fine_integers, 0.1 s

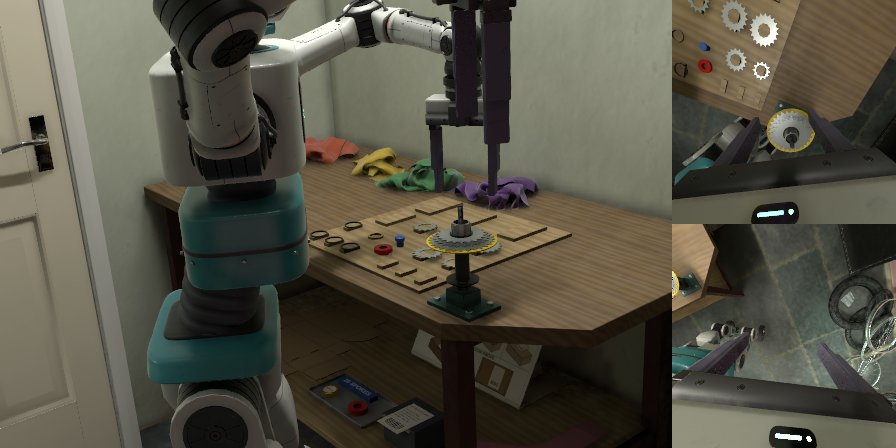R 333 -426 460, 0 0 -100, 0 -100 0, 128. L 433 152 210, -1 0 -100, 88 -47 -1, 89. Base. Camera 135 -1299 650, 4 95 -32, 99 -6 -8
33266,-42553,46020,31408,-3,16,12800,43261,15203,21020,-26897,-16133,75,8851,0,0,0

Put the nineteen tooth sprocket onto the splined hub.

33268,-42556,46041,31399,-3,14,12800,44697,19168,17978,-26878,-16116,40,8851,-13,2,0
